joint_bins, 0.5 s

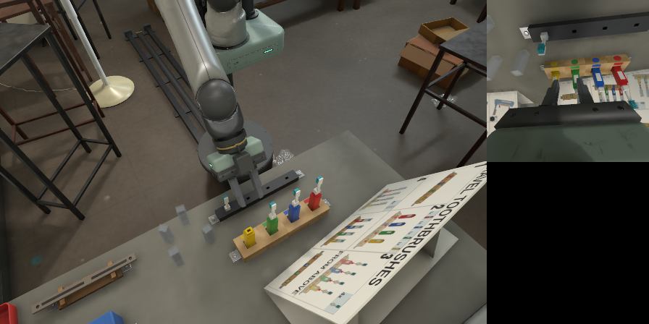R joints 51 53 39 79 -31 31 -9, 696 -289 112, 50 -1 -86, 0 100 -1, 34. Torso joints 498. Camera 1018 -452 688, -56 27 -78, 50 87 -6

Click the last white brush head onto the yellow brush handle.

151 133 128 148 127 109 112 79 128
